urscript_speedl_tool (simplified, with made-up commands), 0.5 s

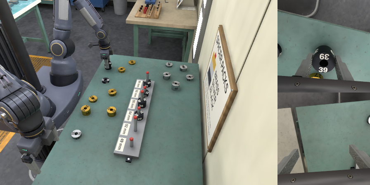R -295 603 369, 0 100 0, 19 0 98, 110. L -194 777 1127, 5 100 0, 5 0 100, 46. Base. Camera 1666, 0 67 74, 100 -1 0

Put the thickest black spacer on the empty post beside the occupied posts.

right: speedl(in_tool([0.001, 0.000, 0.000, 0.00, 0.00, 0.00]), a=5)
right: rq_move(0)
left: speedl(in_tool([-0.069, -0.152, -0.120, 0.02, 0.00, 0.07]), a=5)
left: rq_move(198)
set_base([0.000, 0.000, 0.000])
